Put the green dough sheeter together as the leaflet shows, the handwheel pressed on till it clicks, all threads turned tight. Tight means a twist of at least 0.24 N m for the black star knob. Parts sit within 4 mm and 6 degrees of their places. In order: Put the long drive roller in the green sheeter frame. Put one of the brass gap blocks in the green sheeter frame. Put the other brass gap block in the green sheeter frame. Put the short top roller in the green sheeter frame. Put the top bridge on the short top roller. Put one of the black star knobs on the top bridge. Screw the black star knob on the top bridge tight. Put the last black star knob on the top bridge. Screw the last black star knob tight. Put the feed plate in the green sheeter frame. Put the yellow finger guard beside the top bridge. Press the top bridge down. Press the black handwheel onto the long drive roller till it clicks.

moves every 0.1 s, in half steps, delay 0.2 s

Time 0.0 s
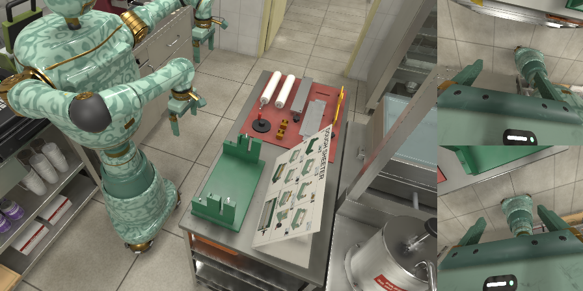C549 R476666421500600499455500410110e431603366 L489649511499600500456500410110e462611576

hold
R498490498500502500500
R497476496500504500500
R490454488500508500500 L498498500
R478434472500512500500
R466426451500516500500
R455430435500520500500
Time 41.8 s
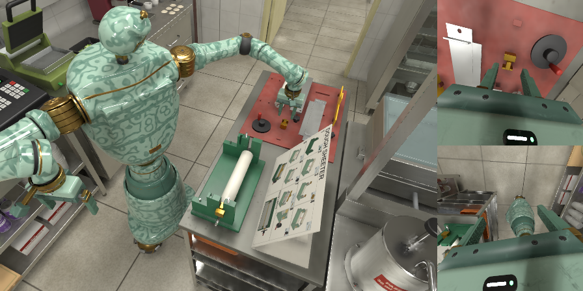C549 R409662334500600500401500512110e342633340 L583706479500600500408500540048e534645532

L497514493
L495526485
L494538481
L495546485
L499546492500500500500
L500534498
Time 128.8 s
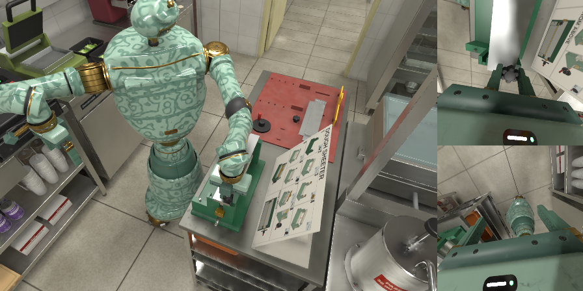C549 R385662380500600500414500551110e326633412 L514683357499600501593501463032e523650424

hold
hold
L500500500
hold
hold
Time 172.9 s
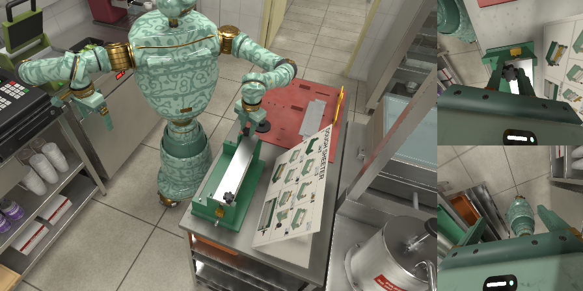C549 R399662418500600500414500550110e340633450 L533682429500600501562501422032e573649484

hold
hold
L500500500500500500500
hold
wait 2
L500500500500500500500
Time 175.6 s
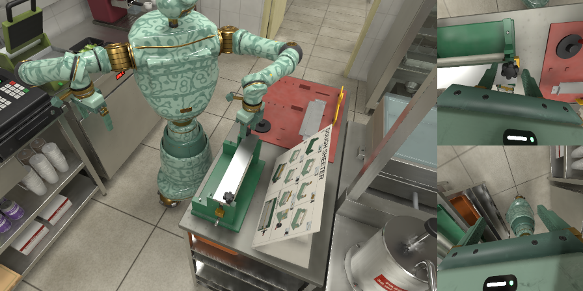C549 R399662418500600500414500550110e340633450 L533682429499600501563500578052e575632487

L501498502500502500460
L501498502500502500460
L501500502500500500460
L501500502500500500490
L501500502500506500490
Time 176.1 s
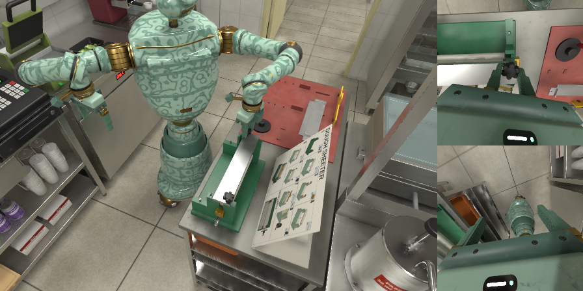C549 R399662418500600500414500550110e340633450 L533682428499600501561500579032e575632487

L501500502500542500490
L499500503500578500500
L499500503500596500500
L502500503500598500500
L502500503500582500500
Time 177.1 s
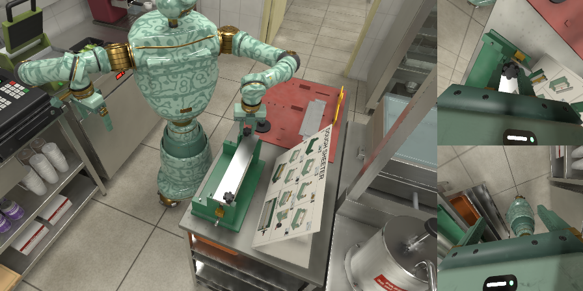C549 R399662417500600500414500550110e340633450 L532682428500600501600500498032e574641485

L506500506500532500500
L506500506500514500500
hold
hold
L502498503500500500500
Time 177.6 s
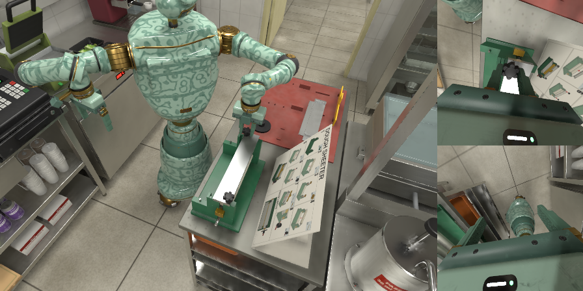C549 R399662417500600500414500550110e340633450 L532682428500600501593501463032e574644485

hold
hold
hold
L499498503
hold
hold
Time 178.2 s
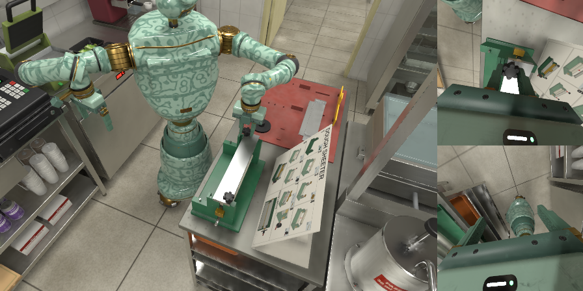C549 R399662417500600500414500550110e340633450 L532682428500600501593501462032e574644485

hold
L501498502500500500514
hold
hold
hold
L499496503
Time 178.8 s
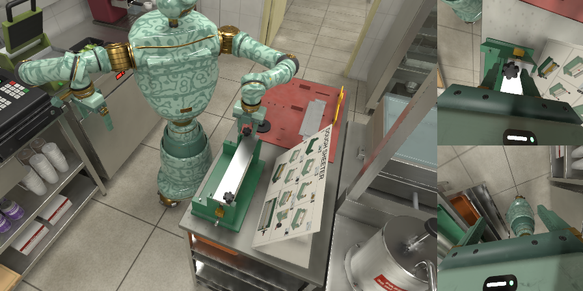C549 R399662418500600500414500550110e340633450 L532682428500600501593501462046e574644485

L502484503500502500500
L508466504
L513440505500492500500
L521426510500482500500
L547438519500474500500
L570460528500468500500
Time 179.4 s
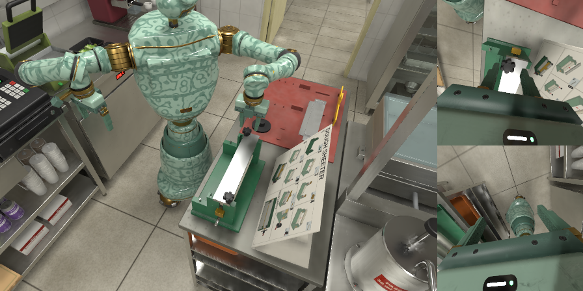C549 R399662418500600500414500550110e340633450 L534673429499600501594501465046e574638486

L585488532500464500500
L588504534502462499500
L583514533502460499500
L577516532501462497500
L575520532501462497500
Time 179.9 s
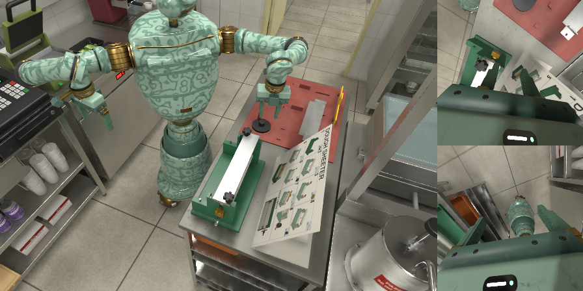C549 R399662418500600500414500550110e340633450 L554667436500600501600501496046e582632498

L573522530501462497500
L572524528502460499500
L571526527502462499500
L570526528502462499500
L570526528501462497500
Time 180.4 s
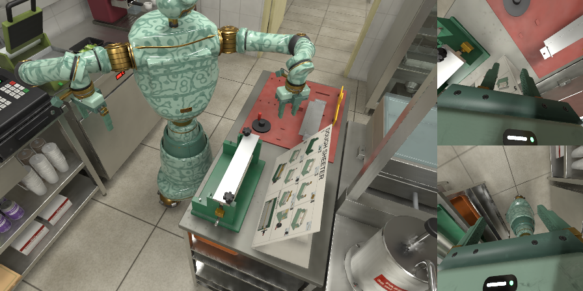C549 R399662418500600500414500550110e340633450 L573673444500600502595499531046e589635510

L571528529499460498500
L568532529500462500500
L568534529502462499500
L570538528502462499500
L571542529501462497500
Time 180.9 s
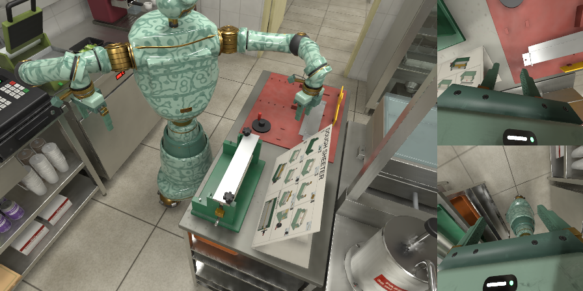C549 R399662418500600500414500550110e340633450 L592681451500600502578498562046e592639520

L571552529501462497500
L565562528502462499500
L556570525500464500500
L538570517499470498500
L521562510499480498500
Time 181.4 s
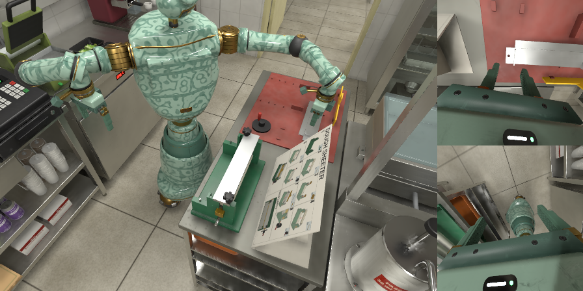C549 R399662418500600500414500550110e340633450 L610695459500600504552496585046e593644526

L508544504501490497500
L501528502
L498516501
L498508501
L498502501
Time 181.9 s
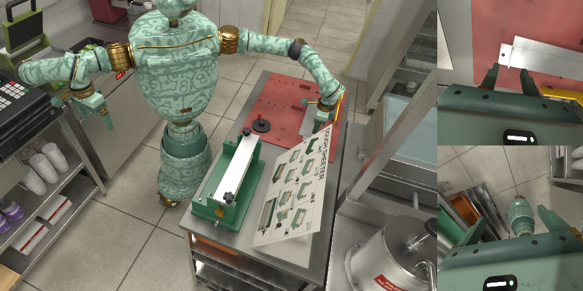C549 R399662418500600500414500550110e340633450 L614708461500600504540496591046e593648527

L500500500
hold
hold
L498500501500500500476
L498506501
L499514503
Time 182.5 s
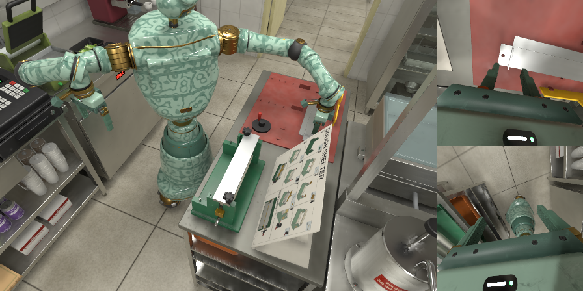C549 R399662418500600500414500550110e340633450 L614709461500600504540496591041e593649527

L501530502499498498500
L502544503
L501548504
L501546504
L499534503
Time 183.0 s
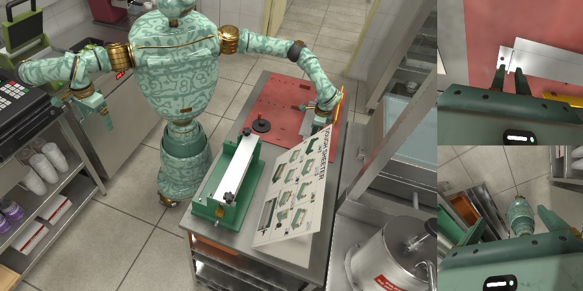C549 R399662418500600500414500550110e340633450 L614715461501600504539496592022e593651528

L498522501
hold
L500502500
hold
hold
L500502500500500500478
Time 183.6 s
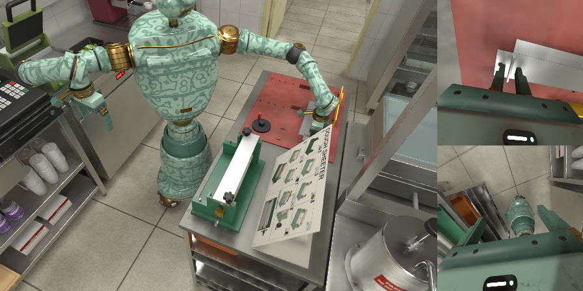C549 R399662418500600500414500550110e340633450 L614723461501600504539496592022e593653527

hold
hold
hold
L500494500
L500480500
L502458499500496500500e502478506
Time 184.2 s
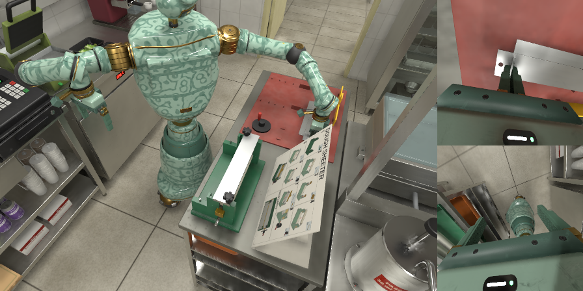C549 R399662418500600500414500550110e340633450 L614722461501600504540496592004e593653527

L503440501502490499500
L493422497502478499500
L479404495500464500500
L464396490500452500500
L452396489500442500500
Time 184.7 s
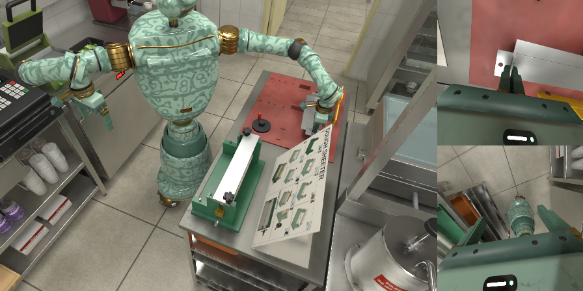C549 R399662418500600500414500550110e340633450 L613709461501600503528497596004e593649528

L442400489501432502500
L436404490501422502500
L429412495501416502500
L423420501500412500500
Re500502500 L416430508503412501500e494452502
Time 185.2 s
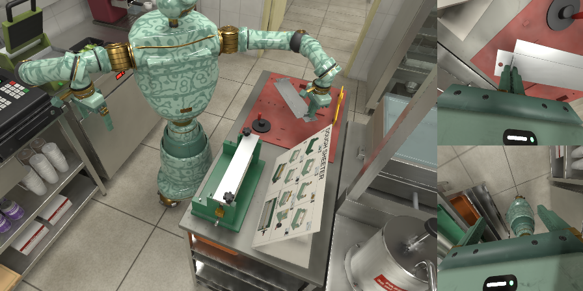C549 R399662418500600500414500550110e340633450 L601685458499600502474498597004e593639528

L410438513503412501500e492450503
L400446512501414502500
L392456512501418502500
L390466509502424503500
L387472504502426503500
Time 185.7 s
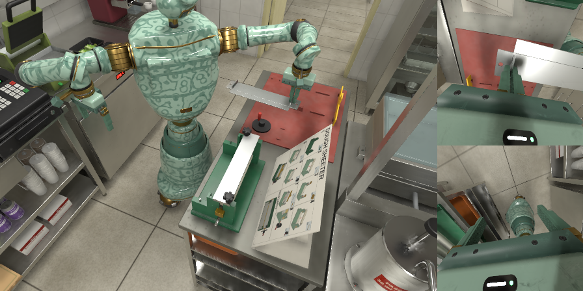C549 R399662418500600500414500550110e340633449 L576667460500600500409500541004e592628529

L385480498501432504500
L382488490501436504500
L382494483501440504500
L387500475501444504500
L391508467499448503500
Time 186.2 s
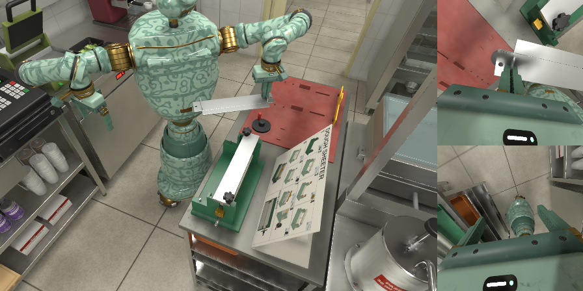C549 R399662418500600500414500550110e340633449 L551663460500600500402501483004e587615522

L394516458498448504500
L399524450498450504500
L407536445498452504500
L421548440498454504500
L436564437498454504500
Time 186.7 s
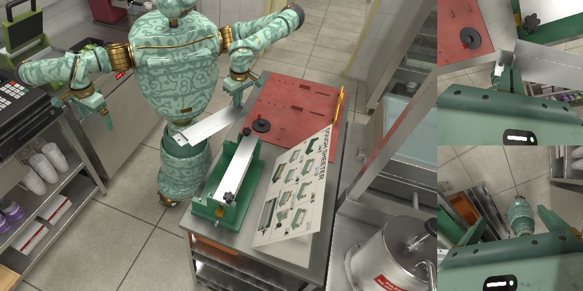C549 R399662418500600500414500550110e340633449 L521667449501600502425502434004e572603501

L454576442498458504500
L474584450497460502500
L493578464497470502500
L507564478497480502500
L515544487
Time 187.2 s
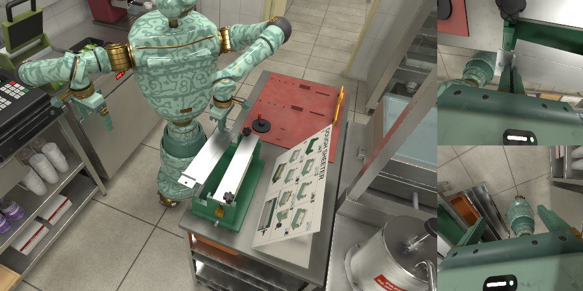C549 R399662417500600500414500550110e340633449 L509684436500600503454503411004e558606483

L514528493497496502500
L511516495
L508510497
hold
hold
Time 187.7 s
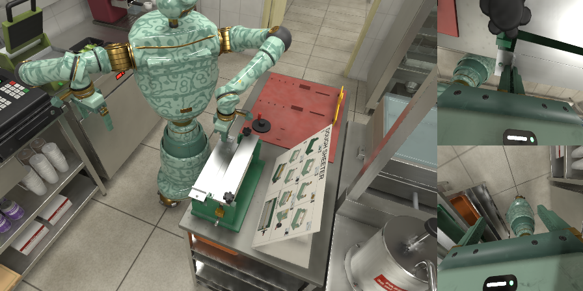C549 R399662418500600500414500550110e340633449 L512696432499600503463502407004e558613479

L500498500496500501500
hold
hold
L498496501
hold
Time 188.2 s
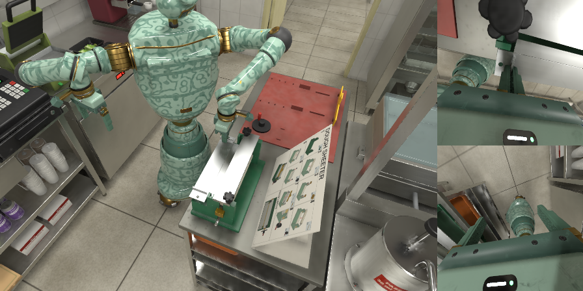C549 R399662418500600500414500550110e340633449 L512697432499600502463501407004e559614479

hold
L505500497496500501500
L511504495
L515508494496500501500
L515508497494498502500
L509508499
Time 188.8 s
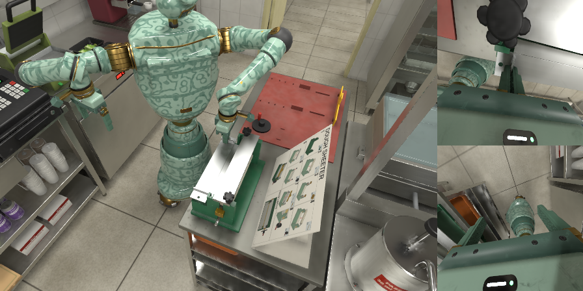C549 R399662418500600500414500550110e340633449 L513697431499600501462500407004e560614479

L503510501
L502514499
L500514500499500498500
L500514500
L500512500497500499500
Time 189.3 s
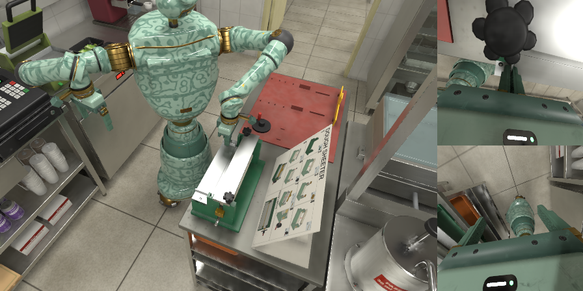C549 R399662418500600500414500550110e340633450 L515701431498600499463499407004e561616480

L500506500
hold
hold
L500500500500500500510
hold
L500498500
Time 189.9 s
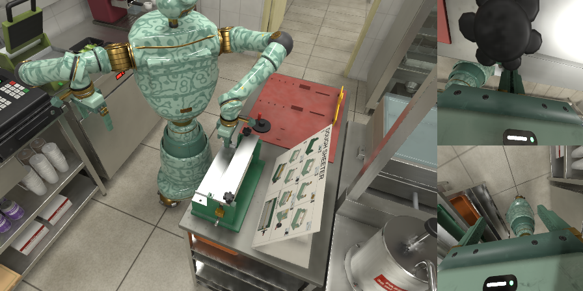C549 R399662418500600500414500550110e340633449 L515703431499600499462499407004e561618479

L500494500
L500482500
L499466503
L503444512500504500500
L511430524500510500500
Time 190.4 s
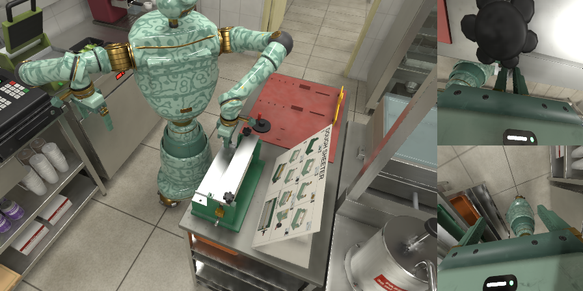C549 R399662418500600500414500550110e340633449 L515702430499600499462499407014e561617479

L528432549500516500500
L545444573500520500500
L558458586502522499500
L565468589502522499500
L569478588502524499500
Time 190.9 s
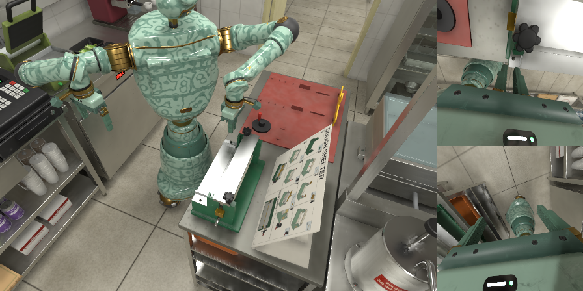C549 R399662418500600500414500550110e340633449 L520686440499600499453498412014e568609491

L575484587502526499500
L579488584503528498500
L581488580503528498500
L583490579503528498500
L584492578502530499500
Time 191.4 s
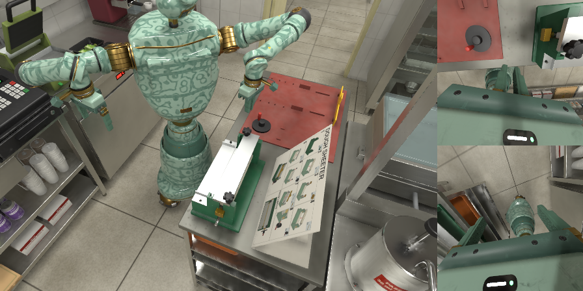C549 R399662418500600500414500550110e340633450 L538680462498600498434498425014e585612518

L588494576502530499500e525586609
L590496572503530498500
L592498568503530498500
L594498567503532498500
L594500564502532496500
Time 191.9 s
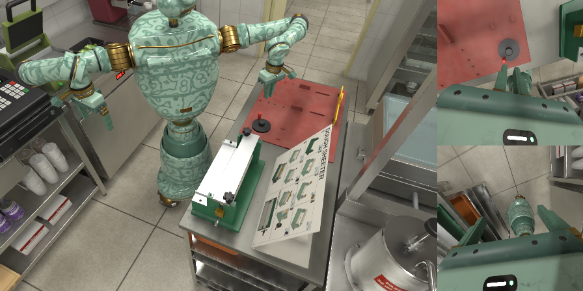C549 R399662418500600500414500550110e340633450 L560678482498600498417497445014e592631547

L597500562502532496500
L598500559503532498500e482542548
L599502556503530498500e483520546
L602502554503530498500e484508537
L604502553502530499500e487502528
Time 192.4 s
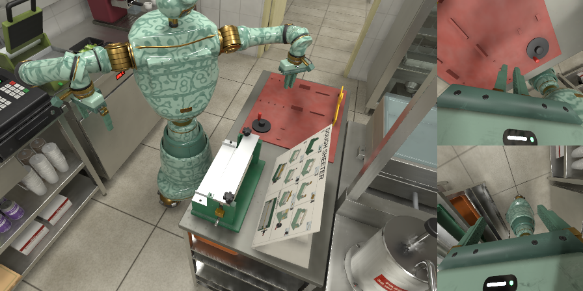C549 R399662418500600500414500550110e340633450 L583678496498600498405498468014e589649566

L603502549501530497500e490500521
L605506548501530497500e497492509
L606506542501530497500e501486502
L609508540501530497500
L607510534501528497500
